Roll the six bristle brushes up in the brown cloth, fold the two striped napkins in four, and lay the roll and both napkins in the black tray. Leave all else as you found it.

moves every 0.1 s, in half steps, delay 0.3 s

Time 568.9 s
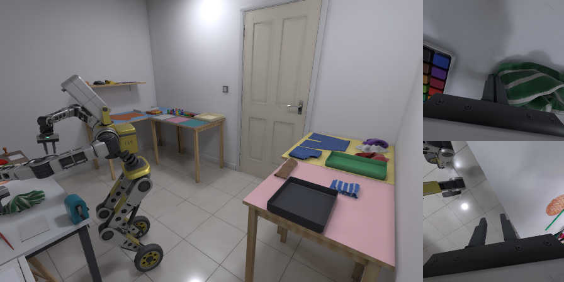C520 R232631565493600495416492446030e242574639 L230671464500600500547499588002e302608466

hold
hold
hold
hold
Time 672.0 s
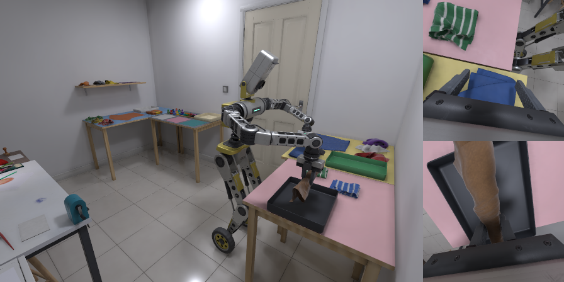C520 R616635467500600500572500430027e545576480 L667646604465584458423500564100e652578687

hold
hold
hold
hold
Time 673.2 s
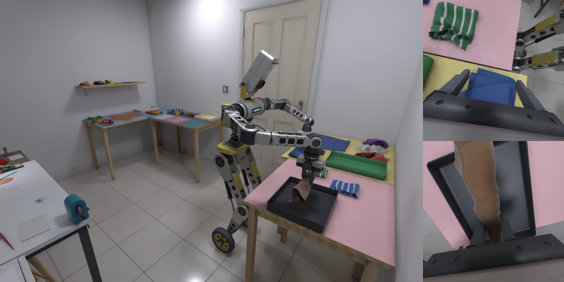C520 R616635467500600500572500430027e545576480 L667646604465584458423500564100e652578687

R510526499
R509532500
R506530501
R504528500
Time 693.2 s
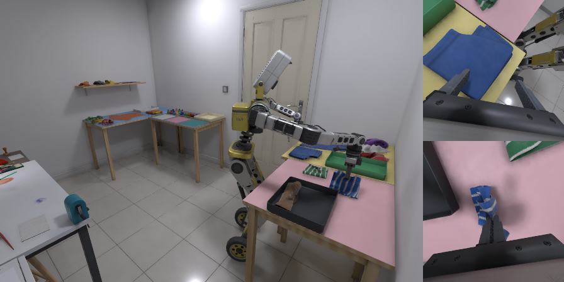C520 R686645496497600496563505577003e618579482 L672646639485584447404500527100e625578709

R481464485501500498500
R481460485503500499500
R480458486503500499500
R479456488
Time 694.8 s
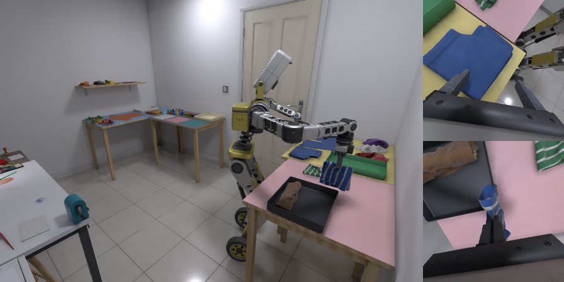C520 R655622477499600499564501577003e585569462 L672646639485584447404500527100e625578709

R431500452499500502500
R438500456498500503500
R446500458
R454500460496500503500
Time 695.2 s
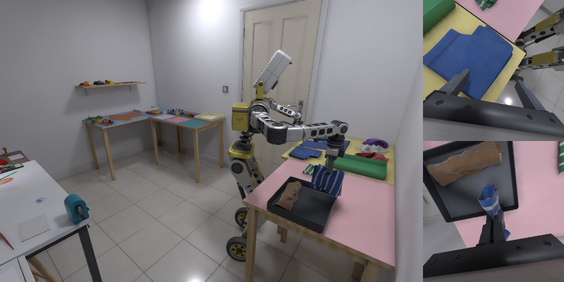C520 R638621466499600498563502577003e567569459 L672646639485584447404500527100e625578709

R455502461
R457504462499502502500
R459504463498502503500
R461506464496500503500
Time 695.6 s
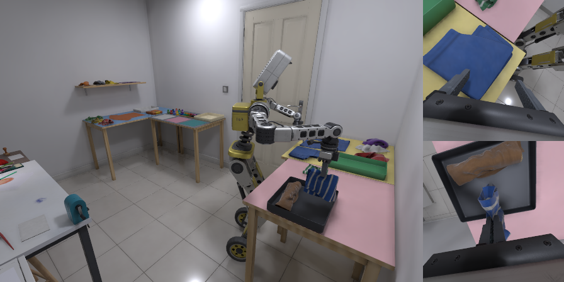C520 R627622457497600496563505577003e557568460 L672646639485584447404500527100e625578709

R462506465
R463506468497500501500
R467508470496500503500
R468508471
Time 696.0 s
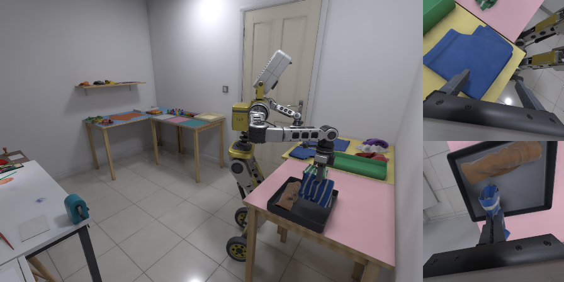C520 R618623449495600494564507577003e549568461 L672646639485584447404500527100e625578709

R471508474498500503500
R473508478
R480510479497500501500
R481512480497500501500
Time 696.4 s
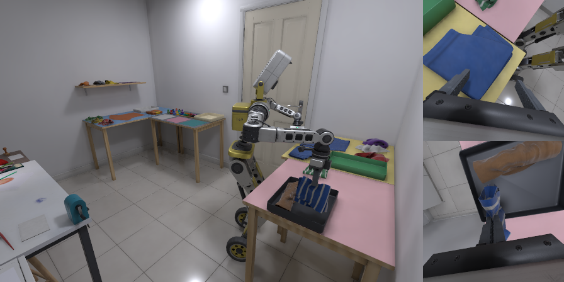C520 R611624443494600493563510577003e544567462 L672646639485584447404500527100e625578709

R480514482
R483514481499500502500
R486516483
R488518484497500501500
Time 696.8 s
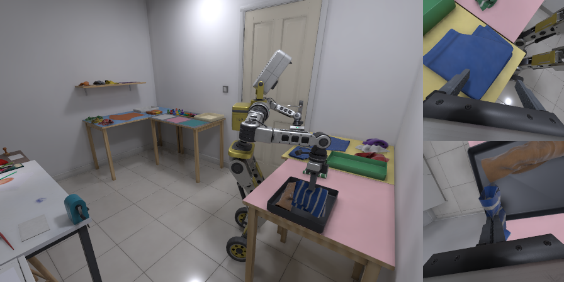C520 R606627438493599491563511577003e541567463 L672646639485584447404500527100e625578709

R490520485496500503500
R492518486
R497512494
hold
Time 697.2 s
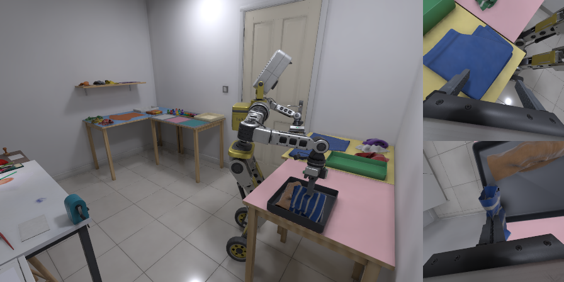C520 R604631435491599489563514577003e541567463 L672646639485584447404500527100e625578709

hold
hold
hold
hold
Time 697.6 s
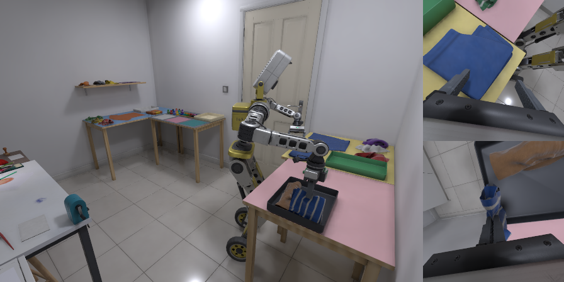C520 R603633434491599489563514577003e541567463 L672646639485584447404500527100e625578709

hold
R501498498
hold
R502500501
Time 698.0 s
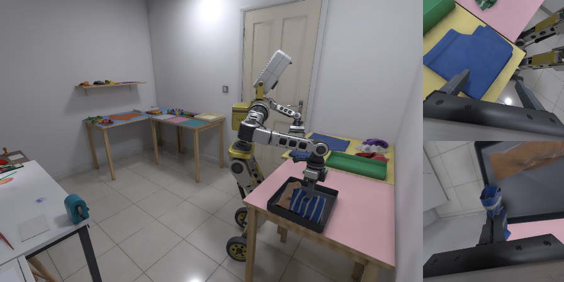C520 R603633434491599489563514577003e541567463 L672646639485584447404500527100e625578709

hold
hold
hold
hold
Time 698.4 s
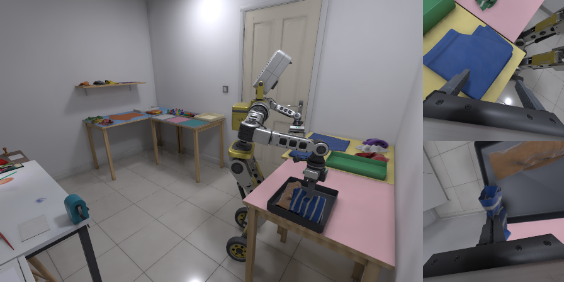C520 R603632434491599489563514577003e541567463 L672646639485584447404500527100e625578709

hold
hold
hold
hold
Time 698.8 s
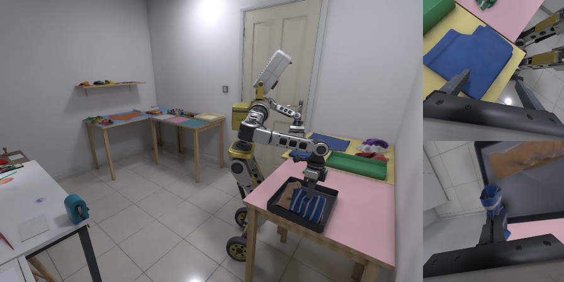C520 R603632434491599489563514577003e541567463 L672646639485584447404500527100e625578709

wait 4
R496504495
R493508492499500502500
R495508493
R497508496497500501500
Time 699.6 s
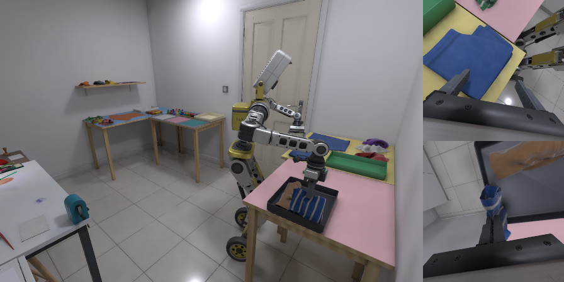C520 R603632434491599489563514577003e541567463 L672646639485584447404500527100e625578709

R502508501495502502500
R506508506494502503500
R509506512494500506500
R512506516494500506500
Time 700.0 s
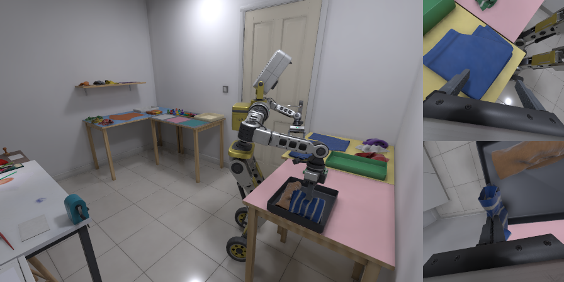C520 R602634432490599488563516576003e541567463 L672646639485584447404500527100e625578709

R515508518495500504500
R516510520494500506500
R514512520492500507500
R515514518492500507500
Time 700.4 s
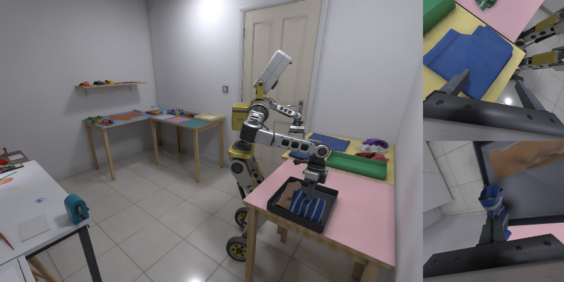C520 R605636435486598483563522575003e544568462 L672646639485584447404500527100e625578709

R515518518492500507500
R515522518491500508500
R516524520491500508500
R516524520492500507500
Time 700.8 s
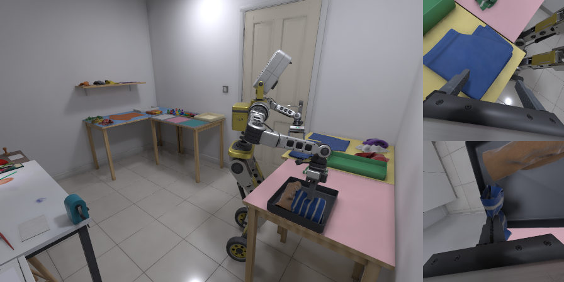C520 R608639439481596478561529574003e550569461 L672646639485584447404500527100e625578709

R514524517492500507500
R514524517492500507500e535504495
R514526515492500507500
R514524515492500507500
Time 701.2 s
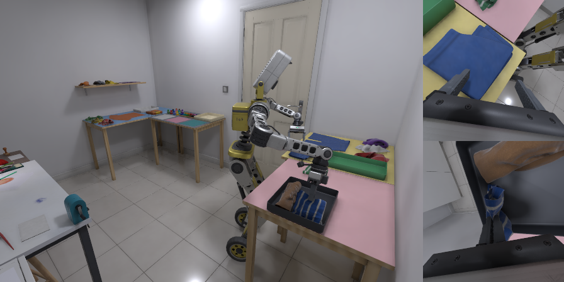C520 R611644444476593471559538571003e557572460 L672646639485584447404500527100e625578709

R512526516492500507500
R513524514493500505500
R511524513493500505500
R511522513492500507500
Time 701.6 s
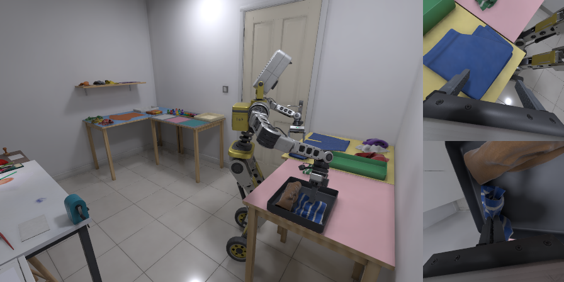C520 R615650447471589465557545569003e565574459 L672646639485584447404500527100e625578709

R510520515494500506500
R509518512495500504500
R508518511495500504500
R509516512495500504500
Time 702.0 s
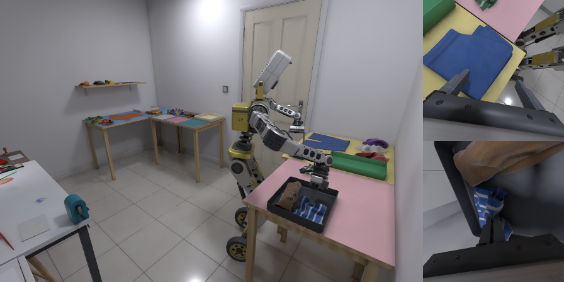C520 R617655450467586460555552566003e572577460 L672646639485584447404500527100e625578709

R510516510495500504500
R508516509496500503500
R508514509496500503500
R507510508495500504500
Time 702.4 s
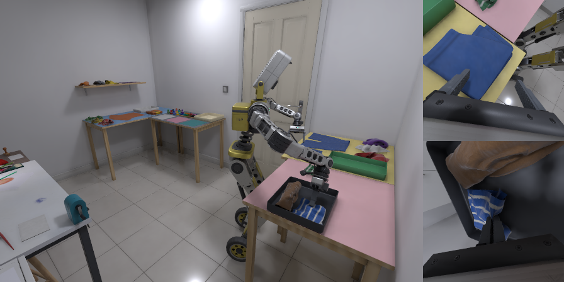C520 R619659453464583457553556564003e578579461 L672646639485584447404500527100e625578709

R504506505496500503500
hold
hold
hold
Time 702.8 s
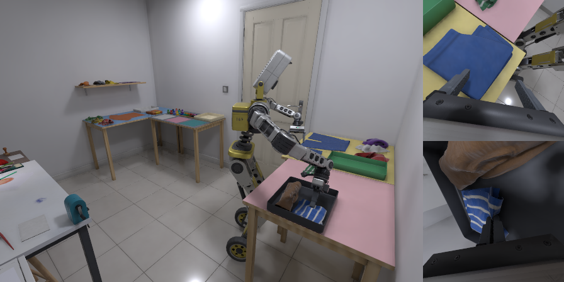C520 R621661455462581455551559562003e581581462 L672646639485584447404500527100e625578709

R500500500500500500510
R500500500500500500506
hold
hold
hold
